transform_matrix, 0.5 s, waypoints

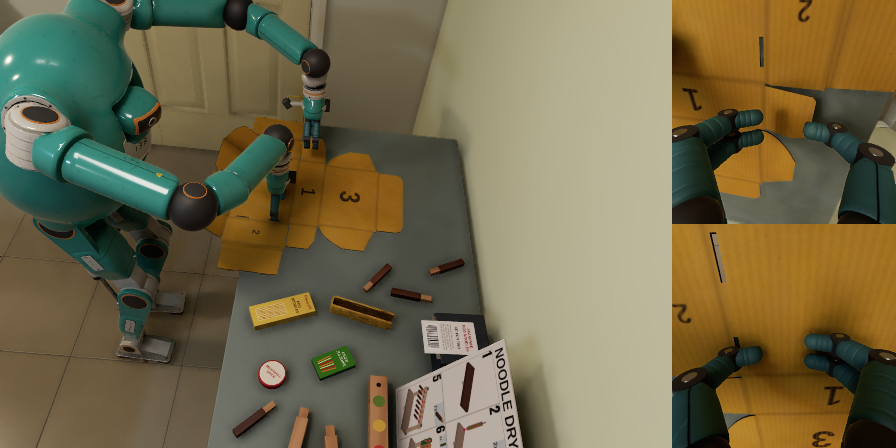R 477 -72 852, 0 1 -100, 1 100 1, 41, tips 0 -30 129, 12 28 130, -12 28 130. L 553 138 899, 3 -13 -99, 2 99 -13, 38, tips 0 28 129, 12 -28 131, -12 -28 131. Base. Camera 556 -1010 1956, 5 63 -77, 99 3 10
right matrix: -1.000 0.010 0.003 0.477 0.010 1.000 0.006 -0.072 -0.003 0.006 -1.000 0.852; gripper: 0.041; thumb: 0.000 -0.030 0.129; index: 0.012 0.028 0.130; middle: -0.012 0.028 0.130
left matrix: -0.999 0.023 0.034 0.553 0.019 0.991 -0.130 0.138 -0.036 -0.130 -0.991 0.899; gripper: 0.038; thumb: 0.000 0.028 0.129; index: 0.012 -0.028 0.131; middle: -0.012 -0.028 0.131
base: 0.000 0.000 0.000

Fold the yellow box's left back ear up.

right matrix: -1.000 0.004 -0.007 0.474 0.004 1.000 -0.006 -0.072 0.007 -0.007 -1.000 0.837; gripper: 0.054; thumb: 0.000 -0.033 0.132; index: 0.012 0.037 0.135; middle: -0.012 0.036 0.135
left matrix: -0.999 0.021 0.033 0.554 0.016 0.991 -0.135 0.158 -0.035 -0.134 -0.990 0.854; gripper: 0.040; thumb: 0.000 0.029 0.129
